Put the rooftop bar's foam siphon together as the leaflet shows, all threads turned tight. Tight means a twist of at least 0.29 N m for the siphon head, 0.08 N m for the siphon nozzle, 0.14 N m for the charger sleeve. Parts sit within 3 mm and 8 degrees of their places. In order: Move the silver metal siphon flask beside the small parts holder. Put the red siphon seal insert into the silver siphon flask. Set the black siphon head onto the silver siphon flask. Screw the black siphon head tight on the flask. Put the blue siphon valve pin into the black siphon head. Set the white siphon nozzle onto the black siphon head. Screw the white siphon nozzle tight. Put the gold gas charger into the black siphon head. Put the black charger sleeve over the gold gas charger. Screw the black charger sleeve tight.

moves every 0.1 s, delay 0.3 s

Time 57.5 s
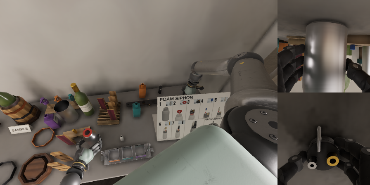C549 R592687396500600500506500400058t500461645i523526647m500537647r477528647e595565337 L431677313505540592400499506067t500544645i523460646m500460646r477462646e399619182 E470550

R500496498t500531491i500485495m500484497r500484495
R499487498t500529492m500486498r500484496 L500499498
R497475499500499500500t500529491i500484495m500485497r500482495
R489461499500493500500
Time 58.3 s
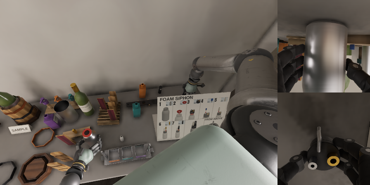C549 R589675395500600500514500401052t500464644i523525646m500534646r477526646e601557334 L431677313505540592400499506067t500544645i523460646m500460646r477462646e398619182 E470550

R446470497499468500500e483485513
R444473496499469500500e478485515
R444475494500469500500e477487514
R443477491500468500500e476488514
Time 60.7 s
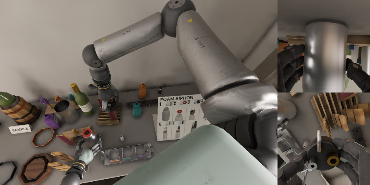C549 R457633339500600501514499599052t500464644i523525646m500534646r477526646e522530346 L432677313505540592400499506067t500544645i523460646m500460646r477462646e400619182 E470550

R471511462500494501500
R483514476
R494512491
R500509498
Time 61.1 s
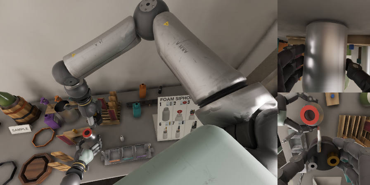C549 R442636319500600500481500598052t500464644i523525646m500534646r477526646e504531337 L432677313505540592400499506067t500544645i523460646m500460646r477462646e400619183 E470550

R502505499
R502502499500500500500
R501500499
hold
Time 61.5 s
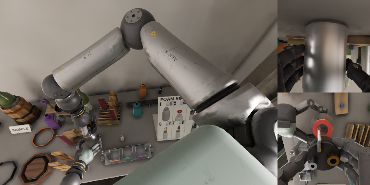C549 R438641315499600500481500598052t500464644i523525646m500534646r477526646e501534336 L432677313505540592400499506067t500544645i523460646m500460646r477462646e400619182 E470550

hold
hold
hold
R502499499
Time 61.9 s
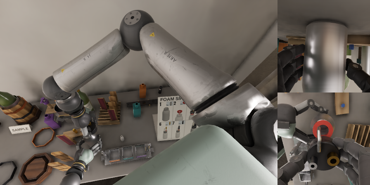C549 R438641315500600500481500598052t500464644i523525646m500534646r477526646e501534336 L432677313505540592400499506067t500544645i523460646m500460646r477462646e400619182 E470550

R503500500
hold
R503499500
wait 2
R495501498501500502500
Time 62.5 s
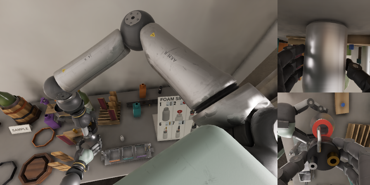C549 R438642315500600500481500598052t500464644i523525646m500534646r477526646e501535336 L432677313505540592400499506067t500544645i523460646m500460646r477462646e400619182 E470550

R489503497503500505500
R486506495503500506500
R485508495503500507500
R491509497
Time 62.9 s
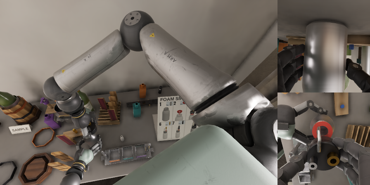C549 R436643314496600502481497598052t500464644i523525646m500534646r477526646e500535336 L432677313505540592400499506067t500544645i523460646m500460646r477462646e400619182 E470550

R497508498501500502500
R500506499
R501504500
R502503500
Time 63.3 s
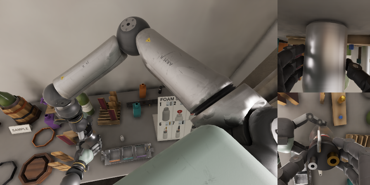C549 R431647313490599505481493598052t500464644i523525646m500534646r477526646e498538335 L432677313505540592400499506067t500544645i523460646m500460646r477462646e400619182 E470550

R501503499
R500502499
R500501500
R500500500
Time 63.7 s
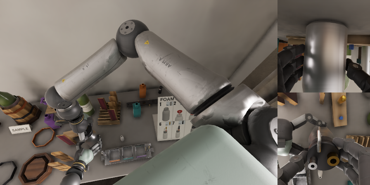C549 R431649313490599505481493598052t500464644i523525646m500534646r477526646e497540335 L432677313505540592400499506067t500544645i523460646m500460646r477462646e400619182 E470550

R499500500500500499500
R499500501499500497500
R499500501499500496500
R499501501499500495500
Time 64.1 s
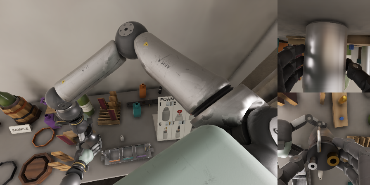C549 R430650313491599505481493598052t500464644i523524646m500534646r477526646e496541334 L432677313505540592400500506067t500544645i523460646m500460646r477462646e400619183 E470550

R500501500499500495500
R501501500500500497500
R502500500500500498500
R502500500
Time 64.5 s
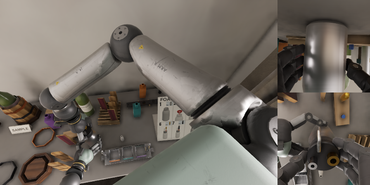C549 R430651313498600503481497598052t500464644i523524646m500534646r477526646e493542331 L432677313505540592400500506067t500544645i523461646m500460646r477462646e400619183 E470550

R501499501
hold
hold
R501499500500505501500
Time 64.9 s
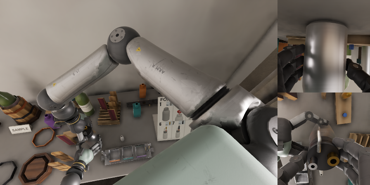C549 R430651313500600502481498598052t500464644i523524646m500534646r477526647e492542330 L432677313505540592400500506067t500544645i523461646m500460646r477462646e400619183 E470550

R501499500500511501500
R501500500500521501500t500529492i500486496r500481494
R501500500500532501500
R501500500500543501500
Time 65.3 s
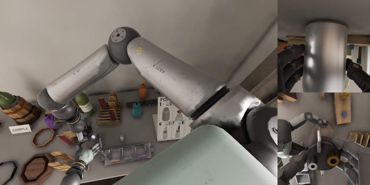C549 R430651314500600502488498599052t500464644i523524646m500534646r477526647e492543331 L432677313505540592400500506067t500544645i523461646m500460646r477462646e400619183 E470550

R501500500500551501500 Lt500470494m500519497r500517496
R501500500500554501500
R501500500500556501500e501508502
R501500500500555501500e499499500
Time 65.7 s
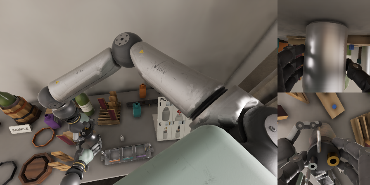C549 R430651314500600501547499588052t500464644i523524646m500534646r477526647e494548333 L432677313505540592400500506067t500544645i523461646m500460646r477462646e399619183 E470550

R501500499500555501500e499501499 Le501501501
R501500499500555501500e500500500
R501500500501556501500e499502500
R501500500501556501500e500501499
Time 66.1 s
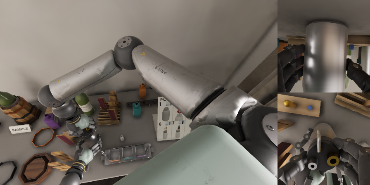C549 R430651314500600500597500525052t500464644i523524646m500534646r477526647e494550333 L432677313505540592400500506067t500545645i523461646m500460646r477462646e399619183 E470550

R500500500500556502500e501500501
R500500500501555502500e500502501
R501500499501556501500e499500499
R500500499501556501500e499501499 Le500500500
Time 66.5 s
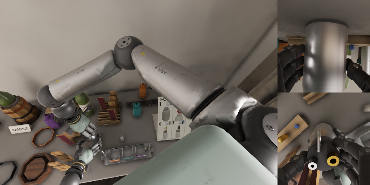C549 R430652313500600500584500446052t500464644i523524646m500534646r477526647e494550333 L432677313505540592400499506067t500545645i523461646m500460646r477462646e400619183 E470550

R500500499501555502500e500501500 Le501499501
R500500499501554502500e500499500
R501500500501555501500e499502500
R501500500501555501500e499503499 Le500499500
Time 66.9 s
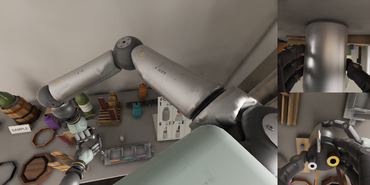C549 R430651313500600500516500401052t500464644i523524646m500534646r477526646e494550333 L432677313505540592400500506067t500545645i523461646m500460646r477463646e400619183 E470550

R500500500501555501500e499504500
R500500500501555501500e498500499
R501500500501555501500e498501499 Le500500500
R501500500501556501500e498501499 Le500501501
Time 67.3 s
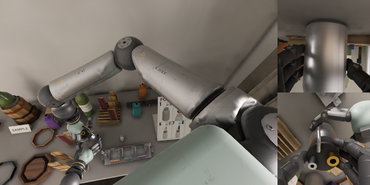C549 R430652313500600500439500421052t500464644i523524646m500534646r477526646e495551333 L432677313505539592400500506067t500545645i523461646m500460646r477463646e399619183 E470550

R501500500501555501500e498499499
R501500500501555500500e498502498
R501500500500554500500e498502499
R500500500500546501500e499502500
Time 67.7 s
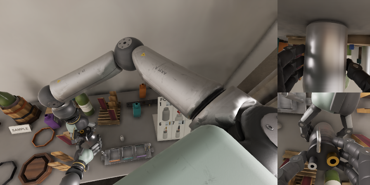C549 R430652313499600500400499492052t500464644i523524646m500534646r477526646e494550333 L432677313505540592400500506067t500545645i523461646m500460646r477463646e399619183 E470550

R501500501501537501500
R501500500501526500500
R501500500500515500500t500523494i500490498m500489498r500486496
R501500500500507500500t500508499i500497500m500496500r500495499
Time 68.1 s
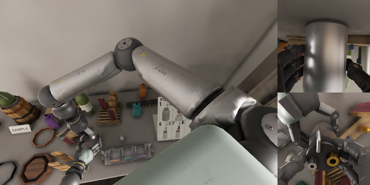C549 R430652313500600501418499558052t500464645i523524646m500534646r477526646e495552334 L432677313505540592400500506067t500545645i523461646m500460646r477463646e399619183 E470550

R501499500500501500500t500499500i500501500m500501500r500501500
R501495500
R501491500i500501500m500501500r500501500
R501486499500498500500t500501500i500501500m500501500r500501500e499488500
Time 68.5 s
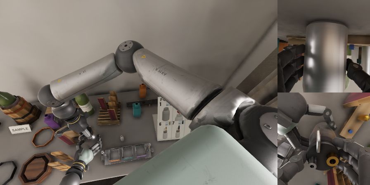C549 R430652313500600500427500569054t500462645i523524646m500534646r477526647e495553334 L432677313505540592400500506067t500545645i523461646m500460646r477462646e399619183 E470550

R502483499t500499500i500503500m500503500r500503500
R502484499500496500500t500494500i500509500m500507500r500509500
R502489499500491500500t500493500i500514500m500508500r500514500e499484499
R501494500500472500500t500495500i500513500m500506500e496478495
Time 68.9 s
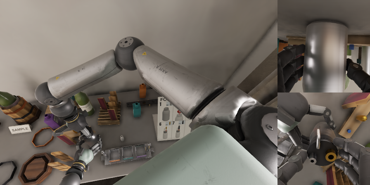C549 R430647313500600500426500567057t500461645i523526646m500535646r477528647e495549334 L432677313505540592400499506067t500545645i523461646m500460646r477462646e399619183 E470550

R502498500500452499500t500498500m500502500e495480494
R502499499500444499500t500501500r500503500
R501498500499443500500i500502500m500499500
R502500500499442500500
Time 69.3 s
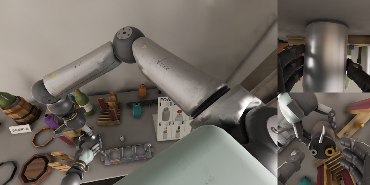C549 R430644313500600501405500531069t500456645i523539646m500542646r477541647e494541332 L432677313505540592400499506067t500545645i523461646m500460646r477462646e399619183 E470550

R502499499500443499500
R501499499500442499500e494483490
R501499500500443500500
R502499500500443500500
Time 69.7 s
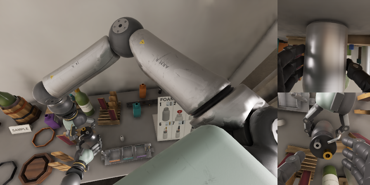C549 R430644313500600501415500447068t500456645i523541646m500542646r477541647e493535330 L432677313505540592400499506067t500545645i523461646m500460646r477462646e400619183 E470550

R502499500499443499500e493483488
R501499500499443499500
R501499499500445500500e497495495
R502499499500446500500e501503502
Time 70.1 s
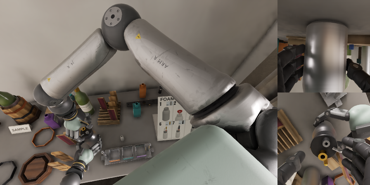C549 R430644313500600500486500401067t500456645i523541646m500542646r477541647e490527326 L432677313505540592400499506067t500545645i523461646m500460646r477462646e399619183 E470550

R502499500500445500500e500503501
R502499500500445499500e499501499
R502499499500445499500e499502500
R501499499499445500500e499501500
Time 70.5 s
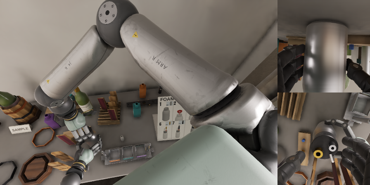C549 R430644313500600501564501423067t500456645i523541646m500542646r477541647e490525325 L432677313505540592400499506067t500545645i523461646m500460646r477462646e400619183 E470550

R501500499499445500500e499502500
R501499499500445500500e499502500
R502499500500446500500e499502500
R502499500500445499500e498500498
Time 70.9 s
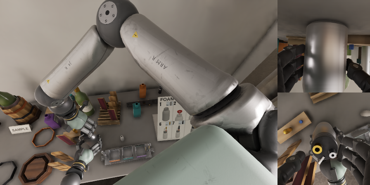C549 R430644313500600500600500496067t500456645i523541646m500542646r477541647e490526325 L432677313505540592400499506067t500545645i523461646m500460646r477462646e400619183 E470550

R502499499500445499500e498500498
R501499499500445500500e500501500
R501499500500445500500e500501500
R501501500500447500500e500505502
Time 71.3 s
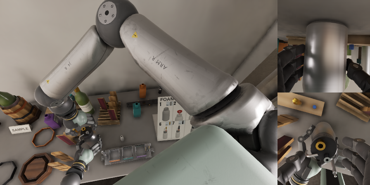C549 R430644313500600501571499571067t500456645i523541646m500542646r477541647e490525324 L432677313505540592400499506067t500545645i523461646m500460646r477462646e400619183 E470550

R502506499500453499500e498507501
R502512499499464499500t500503500i500497500m500497500r500497500e495508498
R501516500500476500500t500505500i500495500m500495500r500495500e494511498
R501515500500487501500t500505500m500495500e497514502
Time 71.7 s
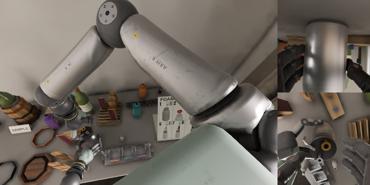C549 R430645313500600501500499600067t500456645i523541646m500542646r477541647e490527325 L432677313505540592400499506067t500545645i523461646m500460646r477462646e399619183 E470550

R502511500500494500500t500505500i500495500m500495500r500495500e499515504
R502505500500498500500t500505500i500496500m500495500r500496500e500510503
Rt500505500i500498500m500498500
Rt500514497i500494499m500494499r500494499
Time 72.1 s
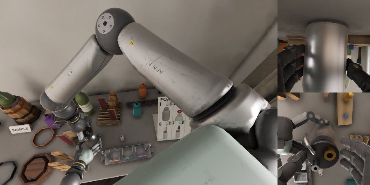C549 R430652313500600500476500597058t500461645i523536646m500537646r477537647e488532325 L432677313505540592400499506067t500545645i523461646m500460646r477462646e400619183 E470550

Rt500522494i500490498m500490498r500490498
Rt500520495i500491498r500492498
R501499501500502500500t500515497i500494499m500488499r500494499
R501499501500506500500t500510499i500498500m500490499r500497500
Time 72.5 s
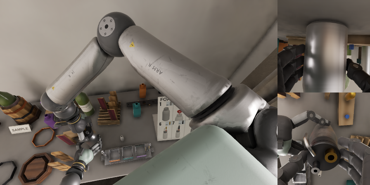C549 R430652313500600500475500597053t500465644i523530646m500536646r477531646e488532326 L432677313505540592400499506067t500545645i523461646m500460646r477462646e399619183 E470550

R501499502500514501500t500507500i500500501m500492500r500499501
R501499502500525501500t500505500i500501501m500494500r500501501
R501500501500535500500t500504500i500502501m500495500r500502500
R501500501501545500500t500503500r500502500
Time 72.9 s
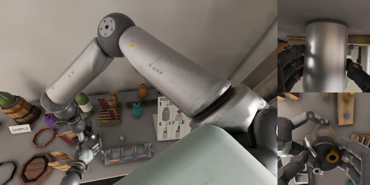C549 R430652313500600500485500599053t500465645i523529646m500536646r477529646e489533327 L432677313505540592400500506067t500545645i523461646m500460646r477462646e399619183 E470550

R501500501501552500500t500503500i500502500m500496500
R502500501500554500500t500502500
R502500501500554501500m500497500r500501500
R502500500501554501500i500501500
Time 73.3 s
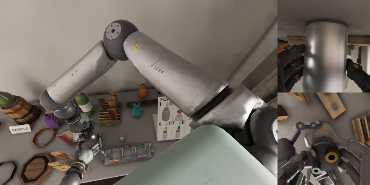C549 R430652314500600500547500588054t500463645i523530647m500536647r477531646e491539330 L432677313505540592400500506067t500545645i523461646m500460646r477462646e399619183 E470550

R502500500501555500500m500496499
R501500499501555500500t500504499
R501500499501554500500t500505499i500499500m500495499r500499500e502515501
R501500499500554501500t500505499e501506501 Le502499501
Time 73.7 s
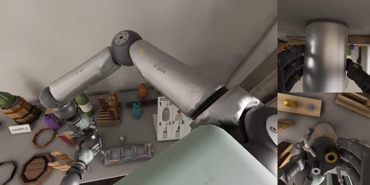C549 R430652314500600500597500526055t500463645i523531646m500536647r477531646e494547333 L432677313505540592400499506067t500545645i523461646m500460646r477462646e399619183 E470550

R501500499500554501500e502502500
R501499498500554501500t500504500m500495500e499502500 Le500502500
R501499498500554501500t500503500e498499500
R500500499500554500500t500502500i500501500m500496500r500501500e499501499 Le500502501
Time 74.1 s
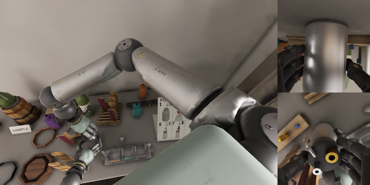C549 R430653314500600500585500447054t500464645i523531646m500536647r477531646e495551333 L432678313505540592400499506067t500545645i523461646m500460646r477462646e400619183 E470550

R500500499501554500500e498501498 Le500503500
R501499499501554501500e499500500
R501499499500554501500m500495499e499500501
R502499500500553500500t500503499m500494499e498500499
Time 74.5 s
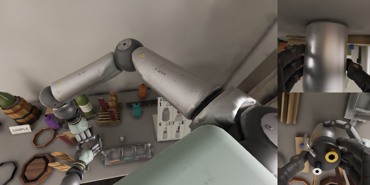C549 R430653313500600500519500402055t500464645i523531646m500536647r477531646e494551333 L432677313505540592400500506067t500545645i523461646m500460646r477462646e400619182 E470550

R502499499500553500500t500504499i500499500r500499500e499501499
R501500499500554501500t500505499e499502501
R501499500500554501500e500503501
R501499500500554500500t500506500i500499500e499500499
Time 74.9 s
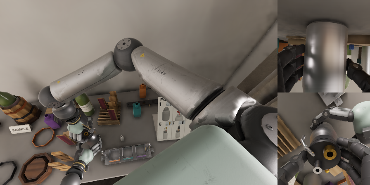C549 R430653313500600500442500418054t500463645i523532646m500536647r477532646e494551333 L432677313505540592400499506067t500545645i523461646m500460646r477462646e400619182 E470550

R501500500501554500500e498501498
R501499499501554501500e500501500
R500499499500551501500t500505499m500496500
R500500500500544501500t500504499e498501500
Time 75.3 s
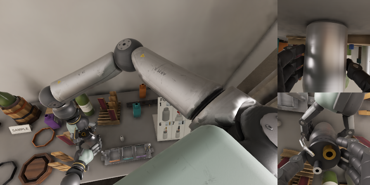C549 R430652314500600500401500486054t500463645i523531646m500535646r477531646e494551333 L432677313505539592400500506067t500545645i523461646m500460646r477463646e400619182 E470550

R501499500500533501500i500501500m500497500r500501500
R501499499500522500500
R500499499500513500500t500503500m500498500e498502499
Rt500501500i500499500m500499500r500499500
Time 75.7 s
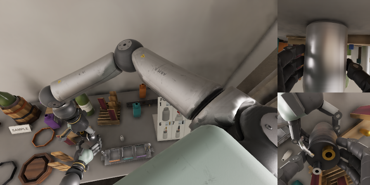C549 R430653314500600500413500550054t500462645i523531646m500535647r477531646e495552333 L432677313505539592400500506067t500545645i523461646m500460646r477463646e400619182 E470550

R500497500t500499500i500499500m500501500r500499500
R501493500500498500500i500501500r500501500
R502489500500497500500t500499500m500502500r500502500
R502484500501496500500i500502500m500502500
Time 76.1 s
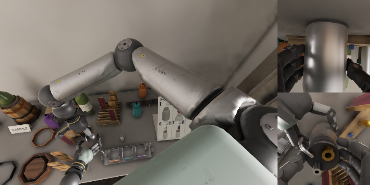C549 R429652313500600500420500559056t500461645i523531646m500535647r477531646e495551333 L432676313505540592400500506067t500545645i523461646m500460646r477463646e399619182 E470550

R502483500500490500500t500496500i500505500m500505500r500505500
R502486499500479500500t500495500i500510500m500506500r500509500
R502490499500468500500t500496500e499483498
R501495499500457500500t500499500i500506500
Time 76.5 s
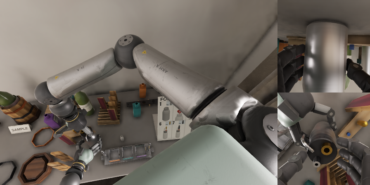C549 R430646313500600500415500552059t500460645i523533646m500537647r477533646e495547334 L432676313505540592400499506067t500545645i523461646m500460646r477463646e400619182 E470550

R501498500500450499500m500501500
R502499500499447499500
R502499500499446500500e495485494
R502499499500447500500
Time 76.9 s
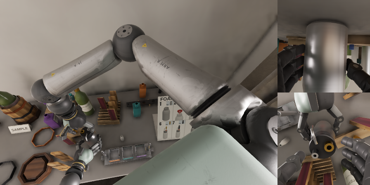C549 R430643313500600501400500494067t500456645i523541646m500541647r477541646e494540332 L432676313505540592400499506067t500545645i523461646m500460646r477463646e399619182 E470550

R501499499500447500500e494482491
R502500500499447500500
R501499501500447500500
R501499500500447500500
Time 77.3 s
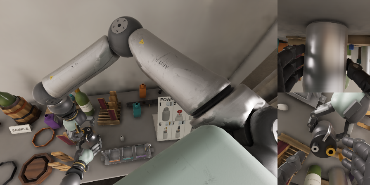C549 R430645313500600500436500423067t500456645i523541646m500541647r477541646e492534330 L432677313505540592400499506067t500545645i523461646m500460646r477463646e400619182 E470550

R502499499500447499500e497496496
R502499499500447499500e499500499
R501499500499448500500e501503502
R501499500499448500500e500500500
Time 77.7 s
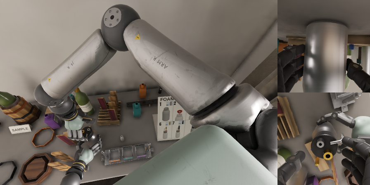C549 R430644313500600500511500401067t500456645i523541646m500541647r477541646e491529327 L432677313505540592400499506067t500545645i523461646m500460646r477463646e400619182 E470550

R502499500500448500500e499500499
R502499499500447500500e499503500
R501499499500446500500e499500499
R501499500500446500500e499499499
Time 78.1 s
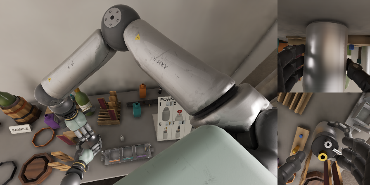C549 R430644314500600500579500438067t500456645i523541646m500541647r477541646e491529327 L432677313505540592400499506067t500545645i523461646m500460646r477463646e400619182 E470550

R502501499500449500500e500503501
R502506499500455500500e498509501
R502511500500463500500t500502500i500497500m500497500r500497500e498513502
R501515500500475500500t500505500i500495500m500495500r500495500e497517502
